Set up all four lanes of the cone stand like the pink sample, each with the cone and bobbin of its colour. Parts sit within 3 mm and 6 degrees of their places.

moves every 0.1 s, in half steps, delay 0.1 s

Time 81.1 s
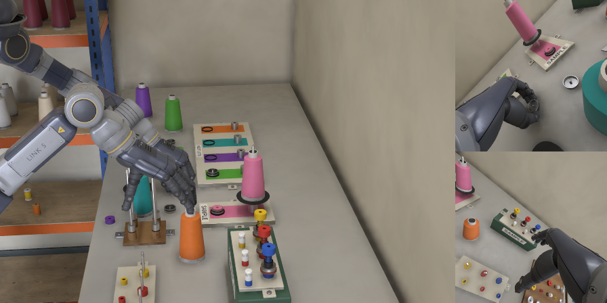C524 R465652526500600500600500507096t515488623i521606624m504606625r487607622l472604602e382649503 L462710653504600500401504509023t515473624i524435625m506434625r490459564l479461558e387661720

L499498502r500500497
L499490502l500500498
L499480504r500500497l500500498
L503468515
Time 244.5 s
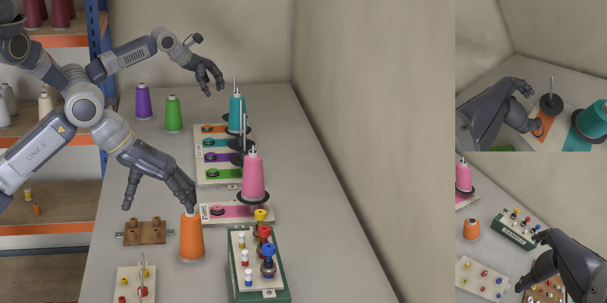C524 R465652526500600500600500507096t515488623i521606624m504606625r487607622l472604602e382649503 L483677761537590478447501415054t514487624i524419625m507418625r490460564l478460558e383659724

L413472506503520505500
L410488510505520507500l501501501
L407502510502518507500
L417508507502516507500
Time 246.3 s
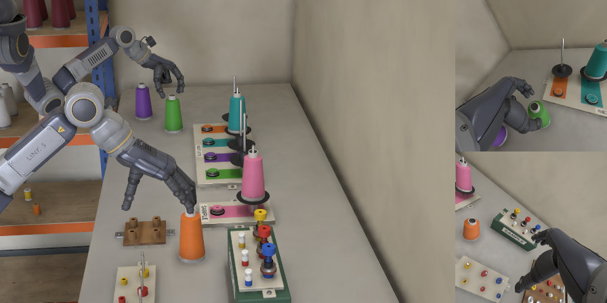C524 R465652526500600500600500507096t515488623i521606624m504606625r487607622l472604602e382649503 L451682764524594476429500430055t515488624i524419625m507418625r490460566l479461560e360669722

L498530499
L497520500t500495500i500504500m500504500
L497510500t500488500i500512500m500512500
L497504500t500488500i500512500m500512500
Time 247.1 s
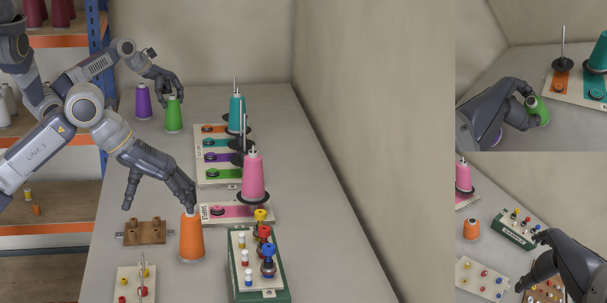C524 R465652526500600500600500507096t515488623i521606624m504606625r487607622l472604602e382649503 L451690764524594476429501430041t515481624i524425625m506425625r490460565l479461559e360672719

Lt501480495i499511498m500510497r500500497l501500497
Lm500510498r500500497
Lt501480496r500500497l501499498
Lr500500497l500500498
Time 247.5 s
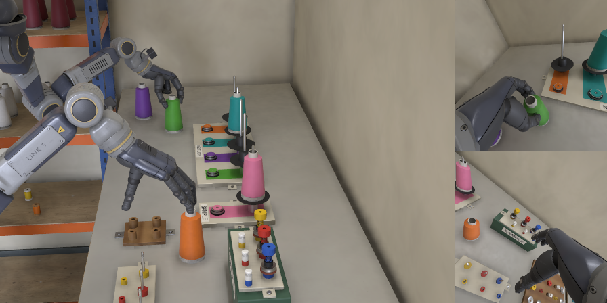C524 R465652526500600500600500507096t515488623i521606624m504606625r487607622l472604602e382649503 L451690764524594476429500430039t515479624i524426625m506426625r490460561l479461555e360672719

hold
L497488500r500499497l500500498
L498474499
L506460489
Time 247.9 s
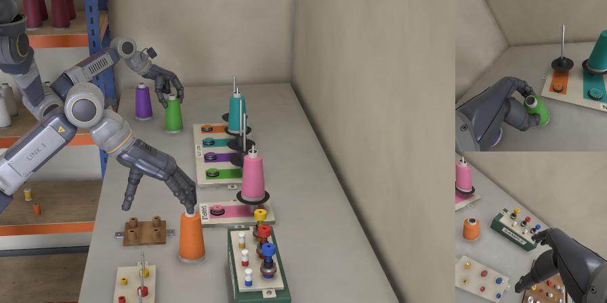C524 R465652526500600500600500507096t515488623i521606624m504606625r487607622l472604602e382649503 L451689764524594476429500430039t515479624i524426625m506426625r490460558l479460553e360672719

L514452476500502500500t501480495r499499499l500499499
L526450455500504500500e517484517
L540450435500504500500e524484514
L547454422500504500500r500498499l500499499e534486509
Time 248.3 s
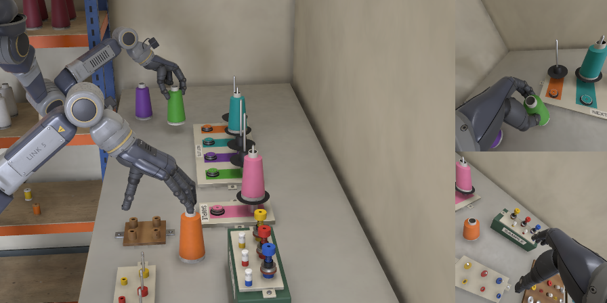C524 R465652526500600500600500507096t515488623i521606624m504606625r487607622l472604602e382649503 L455679759524594476428501431039t514479624i524426625m506426625r490459557l478459552e362669722

L550454419500504500500e541482507
L551454418500506500500
L550452419500506500500
L548454418498504499500
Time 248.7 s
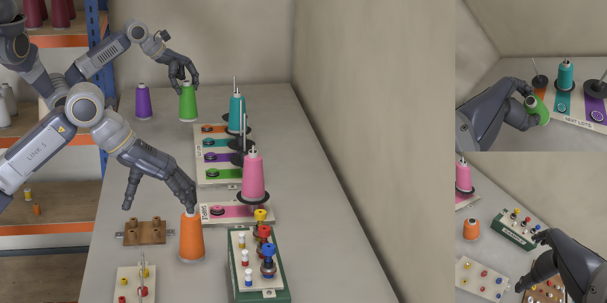C524 R465652526500600500600500507096t515488623i521606624m504606625r487607622l472604602e382649503 L466670741523594475426500433039t514479624i524426625m506426625r490457556l478458551e371665724

L550454419498504499500
L550452419500506500500e560464502
L550452419500506500500e562460499
L550454419e566460492
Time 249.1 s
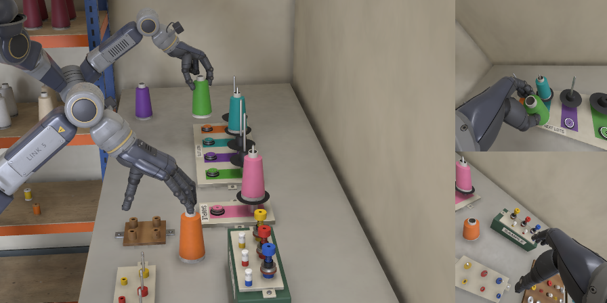C524 R465652526500600500600500507096t515488623i521606624m504606625r487607622l472604602e382649503 L479658721522594474423500436039t514479624i524426625m506426625r490457556l478458551e387657724

L550454419498504499500e567458484
L549454421500506500500e566456479
L549454421e565454473
L550454419501504498500e565452468
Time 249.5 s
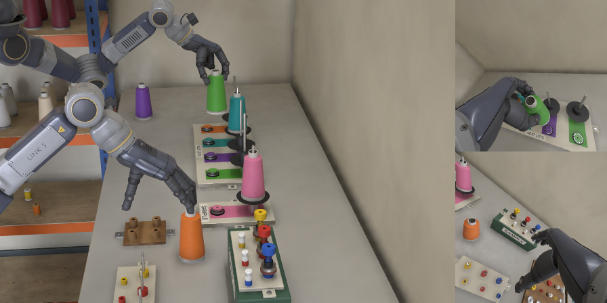C524 R465652526500600500600500507096t515488623i521606624m504606625r487607622l472604602e382649503 L491648703520594473421500439039t514479624i524426625m506426625r490457556l478458551e402647719

L550454419500506497500e563450461
L549454421e559450455
L545460426500504500500e553452453
L536484439500504500500e538470459
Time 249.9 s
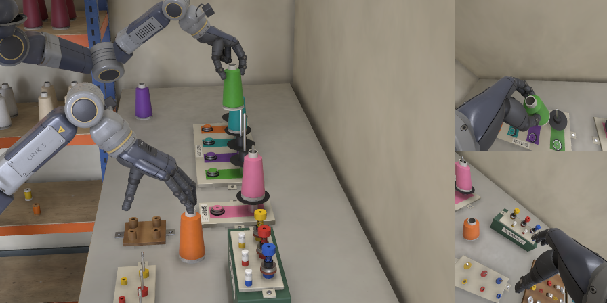C524 R465652526500600500600500507096t515488623i521606624m504606625r487607622l472604602e382649503 L502640687520594473419500441039t514479624i524426625m506426625r490457556l478458551e412639712

L527512457
L513544477
L502570494
L497582503
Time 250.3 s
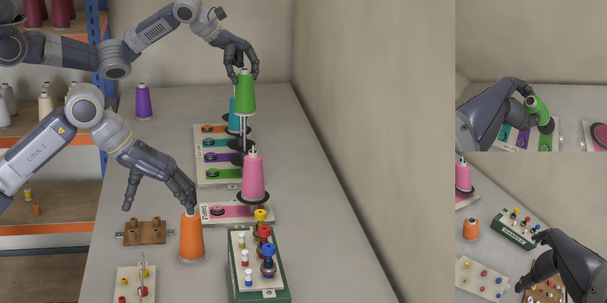C524 R465652526500600500600500507096t515488623i521606624m504606625r487607622l472604602e382649503 L508642676519594472418500443039t514479624i524426625m506426625r490457556l478458551e417637706

L496582505e476546504
L496574502
L497562500
L497540500
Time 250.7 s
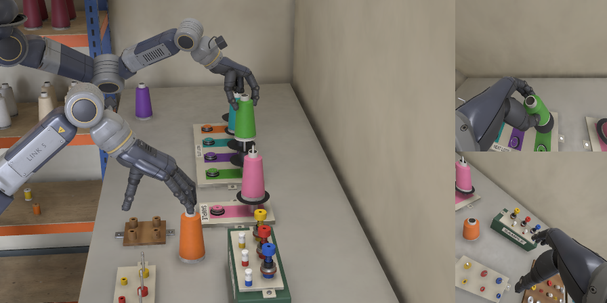C524 R465652526500600500600500507096t515488623i521606624m504606625r487607622l472604602e382649503 L508661676519594472418500443039t514479624i524426625m506426625r490457556l478458551e412647706

L497518503
hold
L496498502500502500500
L497498500
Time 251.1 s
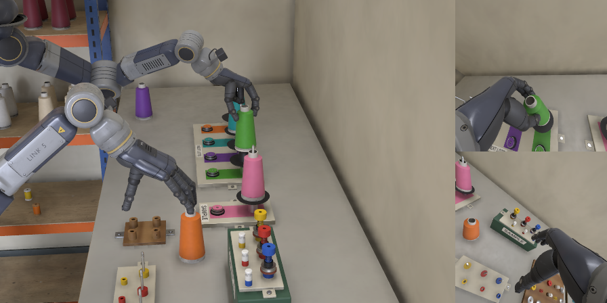C524 R465652526500600500600500507096t515488623i521606624m504606625r487607622l472604602e382649503 L508666676520594472418500443039t514479624i524426625m506426625r490457556l478458551e410651706

hold
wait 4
L496496502
hold
hold
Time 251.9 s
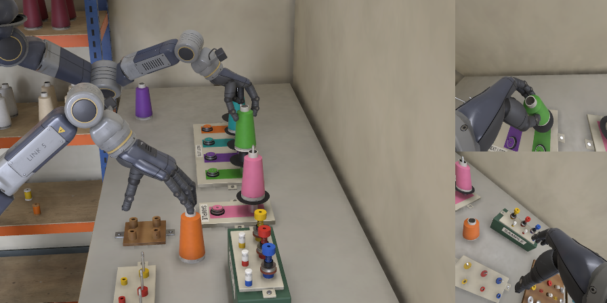C524 R465652526500600500600500507096t515488623i521606624m504606625r487607622l472604602e382649503 L508666676519594472417500443039t514479624i524426625m506426625r490457556l478458551e410651706

hold
L497504503
L497512503502500501500
L495520503
L496524502
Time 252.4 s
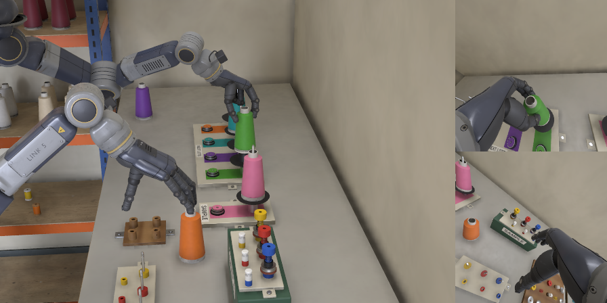C524 R465652526500600500600500507096t515488623i521606624m504606625r487607622l472604602e382649503 L508668677519594473418500443039t514479624i524426625m506426625r490457556l478458551e410651706

L496526502
L497526500
L499520502
L499514502
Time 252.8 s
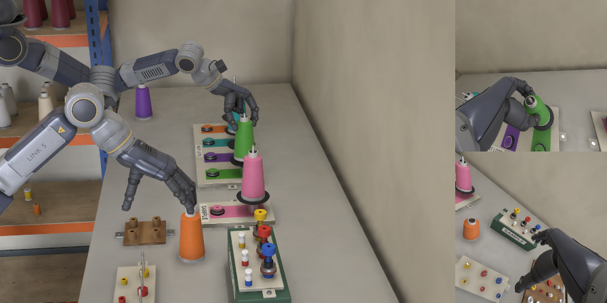C524 R465652526500600500600500507096t515488623i521606624m504606625r487607622l472604602e382649503 L508675677519594473418500443039t514479624i524426625m506426625r490457556l478458551e408654705

hold
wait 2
L497502500t501485497i499508499m500508498
Lt500495499i500503499m500503499
Lt500501500i500499500m500499500
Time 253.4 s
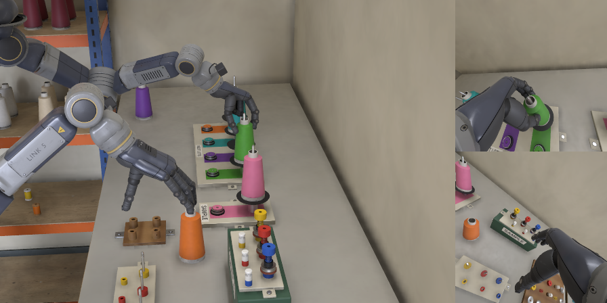C524 R465652526500600500600500507096t515488623i521606624m504606625r487607622l472604602e382649503 L508676677519594473417500443039t514479624i524426625m506425625r490457556l478458551e407655705

Lt500502500i500498500m500498500
Lt500503500i500497500m500497500
L499498502t500501500i500499500m500499500
L499484502t500505500i500495500m500495500r500501501l500500501e506488505
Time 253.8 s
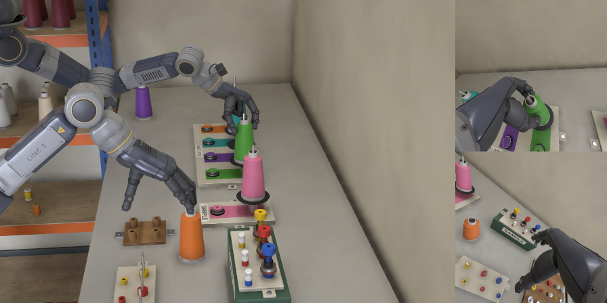C524 R465652526500600500600500507096t515488623i521606624m504606625r487607622l472604602e382649503 L508676677519594473418500443045t514483624i524423625m506423625r490457556l478458551e407655705

L496466502i500497500m500497500r500502504l500501504e509480508
L496452502t501504500l500501503
L497442497r500501506l501502505
L492446481i499499500l501500503
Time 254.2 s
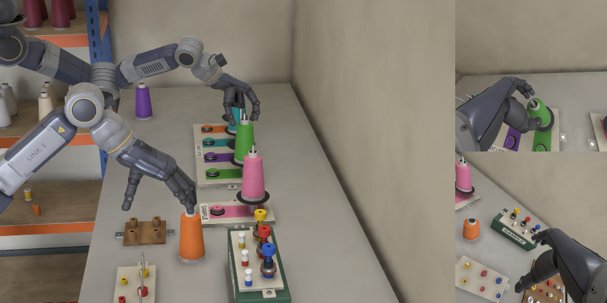C524 R465652526500600500600500507096t515488623i521606624m504606625r487607622l472604602e382649503 L508669677519594473418500443052t515487624i524420625m506420625r490459560l478459554e409652706

L485456462t500501500i499498500m500499500r500500504l500500503
L476472437l500500502
L471486415m500499500r500500502e517496473
L469494405e519496467
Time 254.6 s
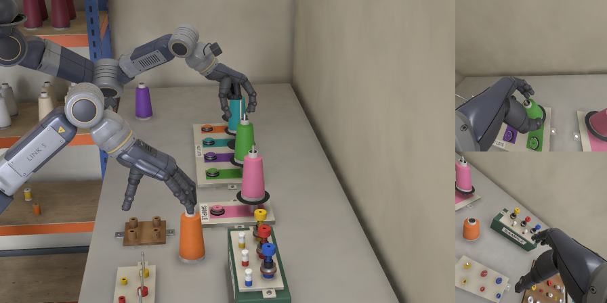C524 R465652526500600500600500507096t515488623i521606624m504606625r487607622l472604602e382649503 L504660666519594473418500443054t515488624i523418625m506419625r490459564l478460558e413649703

L467492404l501500501e520498459
L466492403r500501501e521496452
L466494403e520494450
L467496401l500501501e520492447
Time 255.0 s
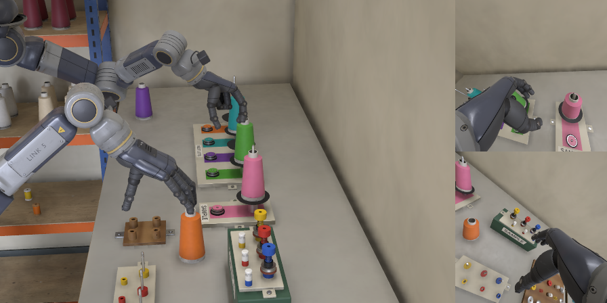C524 R465652526500600500600500507096t515488623i521606624m504606625r487607622l472604602e382649503 L498659643519594473418500443055t515488624i523418625m506419625r490460566l479460559e417648694

L467498404e518492443
L467506404498500499500e515494440
L469516405e511498439
L467522407e508500437
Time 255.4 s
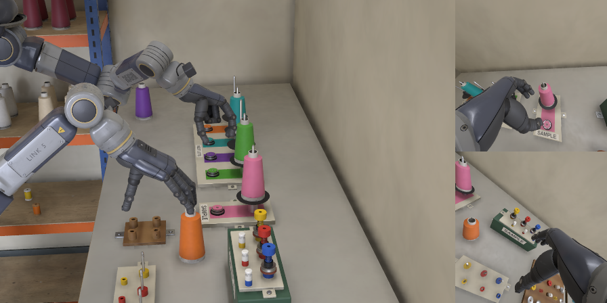C524 R465652526500600500600500507096t515488623i521606624m504606625r487607622l472604602e382649503 L491660621519594473418500443055t515488624i523418625m506419625r490460566l478461560e421647682

L467526407e503500436
L467528407e500498433
L467528407e497496431
L467528407e494494428
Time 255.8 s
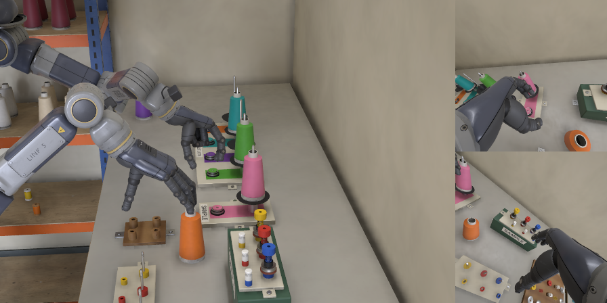C524 R465652526500600500600500507096t515488623i521606624m504606625r487607622l472604602e382649503 L484666600519594473418500443055t515488624i523418625m506419625r490460566l478461560e422647668

L469526411e491492428
L472524421e489490434
L474520433
L483510458
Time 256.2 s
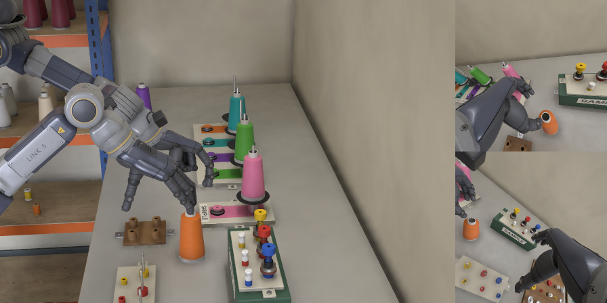C524 R465652526500600500600500507096t515488623i521606624m504606625r487607622l472604602e382649503 L478672580519594473418501443055t515488624i523418625m506419625r490460566l478461560e420645652

L491504482
L495500496
hold
hold
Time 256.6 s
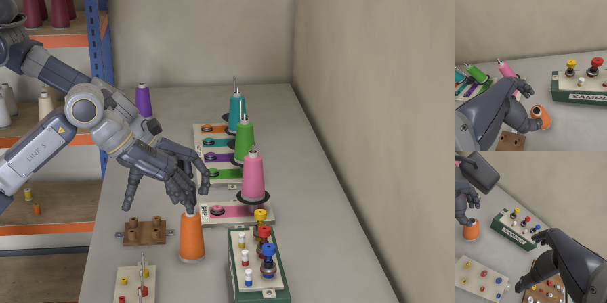C524 R465652526500600500600500507096t515488623i521606624m504606625r487607622l472604602e382649503 L476674576519594473418500443055t515488624i523418625m506419625r490460566l478461560e418644647

hold
hold
L497512503
L497528503497498500500
L499540504
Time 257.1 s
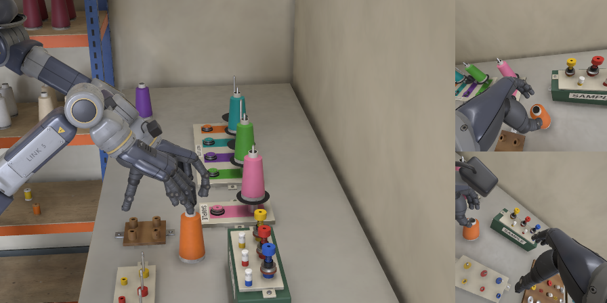C524 R465652526500600500600500507096t515488623i521606624m504606625r487607622l472604602e382649503 L476676576519594472418500443055t515488624i523418625m506419625r490460566l478461560e418645647

L497544503
L497544500
L497538500
L497528503
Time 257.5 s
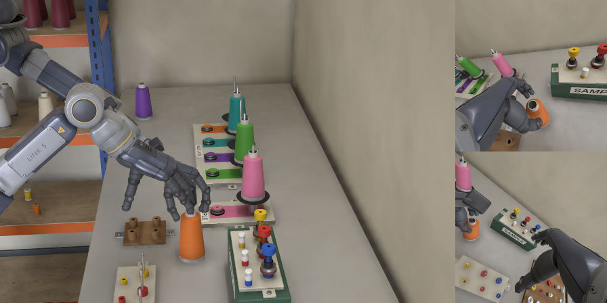C524 R465652526500600500600500507096t515488623i521606624m504606625r487607622l472604602e382649503 L477686576519594472418500443055t515488624i523418625m506419625r490460566l478461560e416649647

L497520503t500496500i500504500m500504500
L497512503t500488500i500512500m500512500
L497504500t500488500i500512500m500512500
L497500500t500498500i500500501m500500499
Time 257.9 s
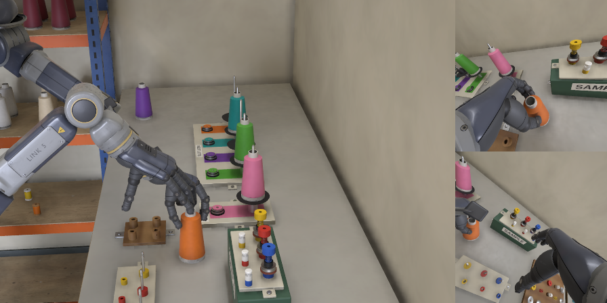C524 R465652526500600500600500507096t515488623i521606624m504606625r487607622l472604602e382649503 L476690576519594472418500443042t515482624i523426625m506426625r490460566l478461560e415651648

Lt501491499i499500500m500501499r500499498l501499498
Lt501483497i499504499m500505498r500500497
Lt501481496i499509498m500509498r500500497l501500497
Lt501479495i499512498m499512497r500500497l500500497
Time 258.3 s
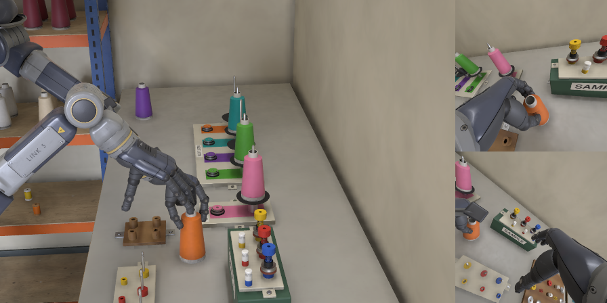C524 R465652526500600500600500507096t515488623i521606624m504606625r487607622l472604602e382649503 L476690576519594472418500443040t515479624i523425625m506425625r490460564l479460558e415651647

Lm499513497r500500497
Lr500500497l500500498
Lr500500497l501499498
L497496503
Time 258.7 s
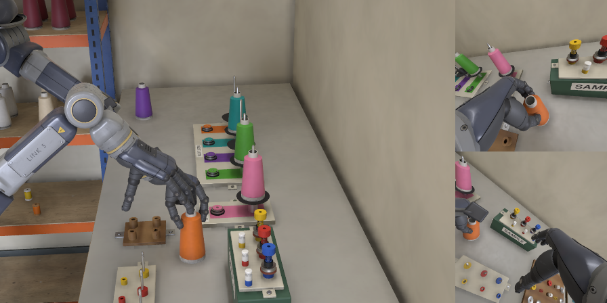C524 R465652526500600500600500507096t515488623i521606624m504606625r487607622l472604602e382649503 L476690576519594472418500443039t515480624i523426625m506426625r490460560l479460555e415651647

L497488503m500511497r500499497l500499498
L499474504
L500458513e514482511
L500450528r499499499l500499498
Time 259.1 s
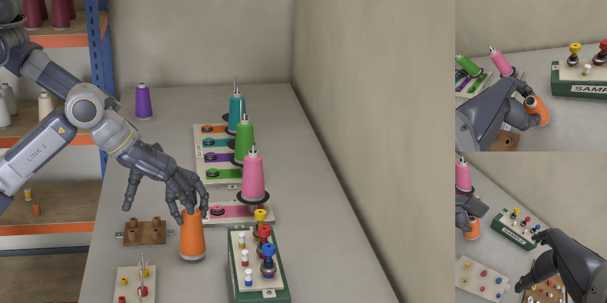C524 R465652526500600500600500507096t515488623i521606624m504606625r487607622l472604602e382649503 L477686576519594472418500443039t515480624i523426625m506426625r490459557l479459552e415651648

L504446555500498500500
L508446576500496500500
L509446587500494500500r500498499
L510448593500494500500
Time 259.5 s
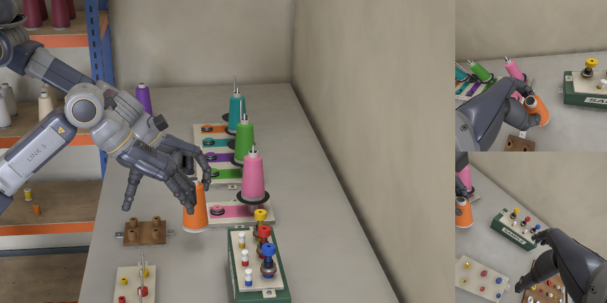C524 R465652526500600500600500507096t515488623i521606624m504606625r487607622l472604602e382649503 L478675589520594472419500441039t515480624i523426625m506426625r490458557l478458551e419649657

L510448593500494500500e509496562
L510448593500494500500e509490562
L510446593500494500500e506490559
L510446593500494500500e503490554
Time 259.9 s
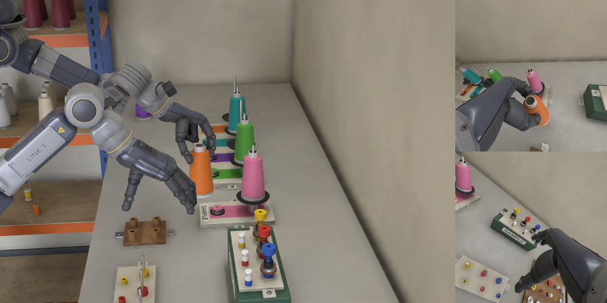C524 R465652526500600500600500507096t515488623i521606624m504606625r487607622l472604602e382649503 L481664610521594473422500437039t515480624i523426625m506426625r490457556l478458551e420649671

L510448593e501488552
L510448593500496500500e500486554
L509448594500494500500e498484553
L510446593500494500500t500479495
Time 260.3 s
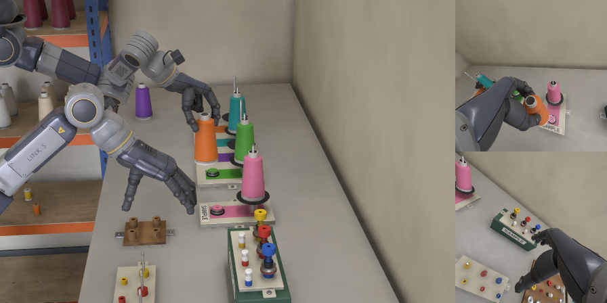C524 R465652526500600500600500507096t515488623i521606624m504606625r487607622l472604602e382649503 L484652630523594473425499434039t515480624i523426625m506426625r490457556l478458551e421647683

L510446593502494501500
L510446593500494500500
L510448593500494500500
L509450594501494498500e492472548
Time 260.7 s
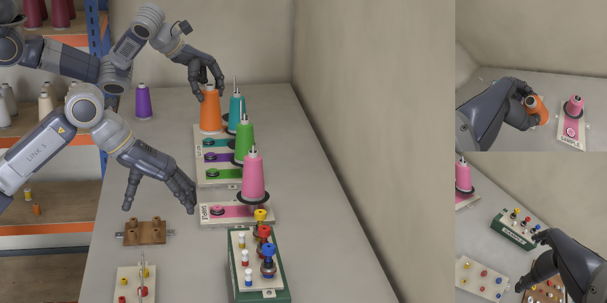C524 R465652526500600500600500507096t515488623i521606624m504606625r487607622l472604602e382649503 L486640651523594474428499431039t514480624i523426625m506426625r490457556l478458551e420643694

L510456596501494498500e488476550
L510464598500494500500e486482546
L511480601500494500500e480494543
L511494604500494500500e475500544
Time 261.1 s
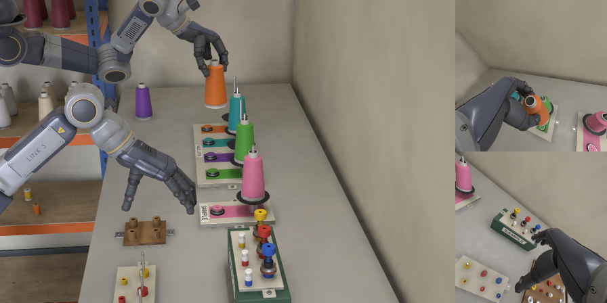C524 R465652526500600500600500507096t515488623i521606624m504606625r487607622l472604602e382649503 L489632672525594476431500428039t514480624i523426625m506426625r490457556l478458551e417638704

L511500604500494500500e473500543
L510502606
L511502607501496498500
L513502605501494498500
